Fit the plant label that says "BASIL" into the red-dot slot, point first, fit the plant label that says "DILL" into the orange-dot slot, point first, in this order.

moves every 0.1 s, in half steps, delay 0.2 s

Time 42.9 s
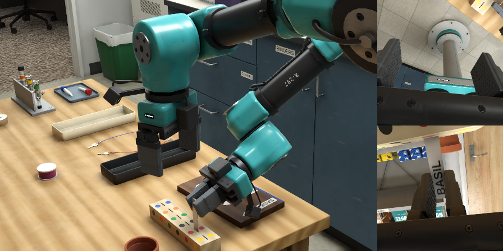C523 R494656510423538448556500417015 L487614478501600500557500582094

R503514500
hold
hold
R500516500
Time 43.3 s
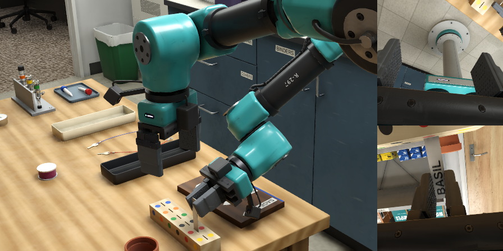C523 R494656510423537448556500417015 L487614478501600500557500582094

hold
hold
hold
R502510499
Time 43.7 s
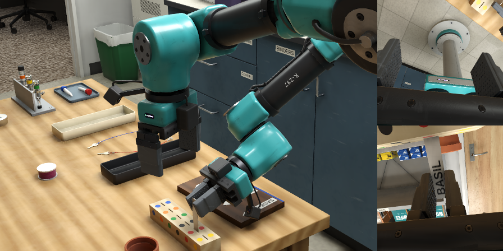C523 R494656510423537448556500417015 L487614478501600500557500582094

R502504499502500496510
R500504500502500496506
hold
R500500500
hold
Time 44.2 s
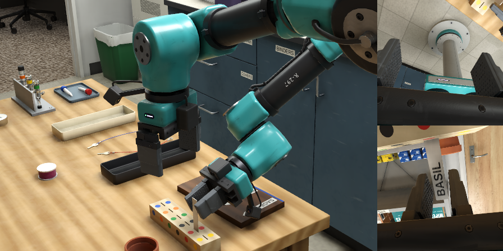C523 R494657510424539449556500417021 L487614478501600500557500582094

R505496503
R511494507
R518490511
R522486513
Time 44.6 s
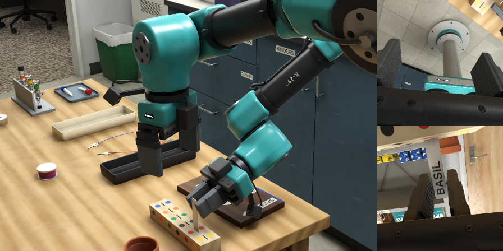C523 R495656511424539449556500417021 L487614478501600500557500582094

R520484514
R516486513
R511494507
hold
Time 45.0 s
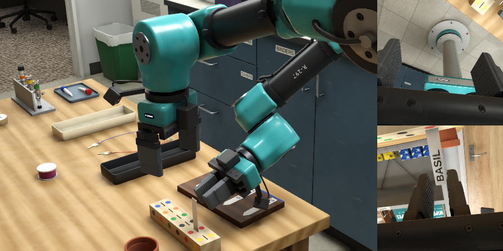C523 R499653514424539449556500417021 L487614478501600500557500582094

hold
hold
R505496512507496505485
R511494525516490510500
R513496536530480517500
